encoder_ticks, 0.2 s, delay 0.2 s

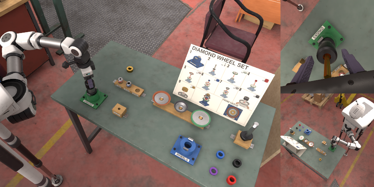R joints -69 98 73 133 74 97 135, 575 9 157, 1 1 -100, 35 93 1, 68. Torso joints 668. Base. Camera 229 -700 1007, 44 43 -79, 70 -72 0
1262,3159,2878,3564,2886,3151,3579,68,668,0,0,2048

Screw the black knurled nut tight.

1257,3266,2768,3486,2743,3186,3611,68,668,0,0,2048
